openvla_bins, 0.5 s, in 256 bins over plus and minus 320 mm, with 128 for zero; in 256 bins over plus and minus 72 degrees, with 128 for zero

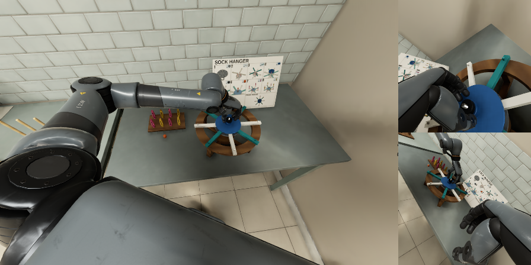R 521 64 313, 0 58 82, -53 -69 49, 38, tips 17 20 124, 26 74 124, 6 74 124, -13 40 67. L 147 -67 645, 0 59 81, -93 29 -22, 37, tips 17 -20 124, 26 -74 125, 6 -74 124, -13 -40 66. Base. Camera 1444, 0 -58 -81

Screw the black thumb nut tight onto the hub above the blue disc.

128 128 128 128 128 128 101 128 128 128 128 128 128 128 128 128 128 128 128 129 127 129 129 105 96 98 128 128 128 128 128 128 128 128 128 128 128 128 128 128 128
